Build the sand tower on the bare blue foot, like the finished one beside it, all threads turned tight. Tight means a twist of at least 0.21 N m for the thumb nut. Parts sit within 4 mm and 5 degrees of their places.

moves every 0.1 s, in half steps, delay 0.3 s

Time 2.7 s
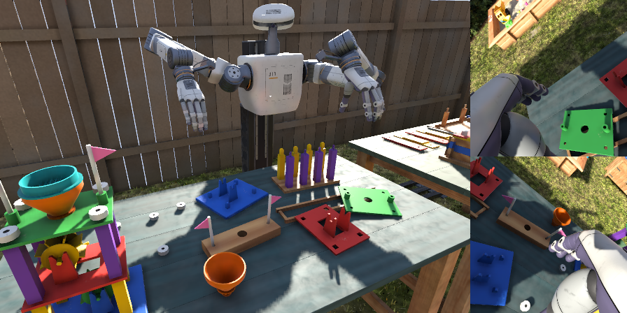C524 R471564463500600500539500408096t515488623i521606624m504606625r487607622l472604602e422503557 L596559455500600500461500592096t515512623i521394624m504394625r487393622l472396602e639547532

hold
B500496497
B500486488
B500473476
B501459465
B502447456
B503439449
B506435445
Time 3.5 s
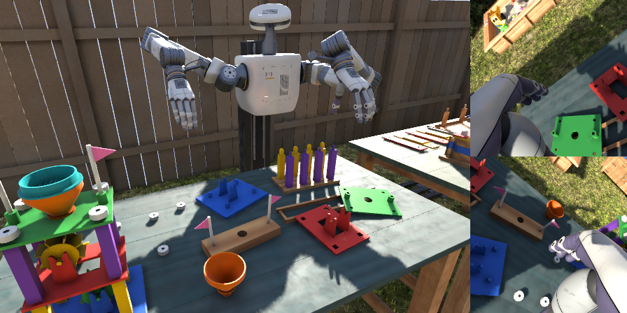C524 R459564464499600500535500406096t515488623i521606624m504606625r487607622l472604602e416503559 L584559451499600500465500594096t515512623i521394624m504394625r487393622l472396602e632547527

B509436444
B510439446
B511445451
B512454459
B511465469
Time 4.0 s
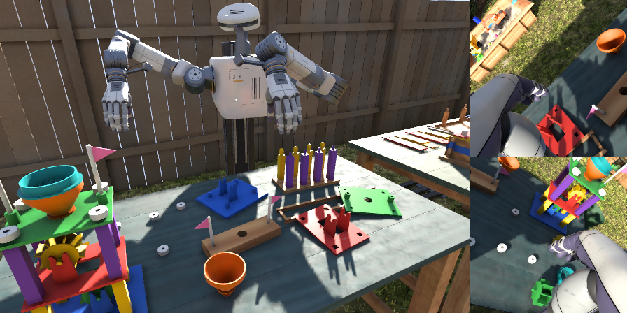C524 R405564468500600500517500401096t515488623i521606624m504606625r487607622l472604602e383503569 L524559431500600500483500599096t515512623i521394624m504394625r487393622l472396602e589547499

B507478480
hold
hold
hold
hold
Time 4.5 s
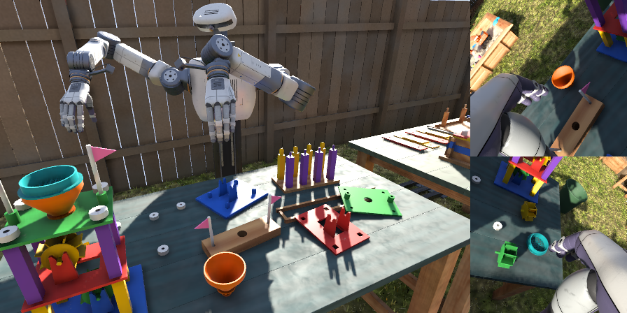C524 R372565473500600500505500400096t515488623i521606624m504606625r487607622l472604602e360503578 L487559422501600500495500600096t515512623i521394624m504394625r487393622l472396602e555547480

hold
hold
hold
hold
hold
